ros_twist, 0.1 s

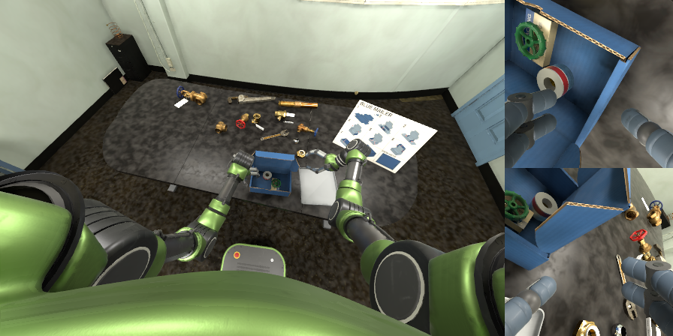R 622 -233 930, 30 82 -49, 63 22 75, 55, tips 0 -37 145, 12 35 146, -12 35 147. L 520 72 866, 28 -37 -89, -24 86 -44, 54, tips 0 36 145, 12 -35 147, -12 -35 147. Base. Camera 100 7 1695, 50 6 -87, 13 -99 0

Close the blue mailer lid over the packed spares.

right_twist: {linear: {x: 0.001, y: 0.004, z: 0.000}, angular: {x: 0.00, y: 0.00, z: 0.00}}
right_gripper: {position: 0.055}
right_thumb: {thumb_x: 0.000, thumb_y: 0.000, thumb_z: 0.000}
right_index: {index_x: 0.000, index_y: 0.000, index_z: 0.000}
right_middle: {middle_x: 0.000, middle_y: 0.000, middle_z: 0.000}
left_twist: {linear: {x: 0.090, y: 0.136, z: 0.072}, angular: {x: -1.17, y: 0.35, z: 0.18}}
left_gripper: {position: 0.055}
left_thumb: {thumb_x: 0.000, thumb_y: 0.000, thumb_z: 0.000}
left_index: {index_x: 0.000, index_y: 0.000, index_z: 0.000}
left_middle: {middle_x: 0.000, middle_y: 0.000, middle_z: 0.000}
cmd_vel: {linear: {x: 0.000, y: 0.000}, angular: {z: 0.00}}
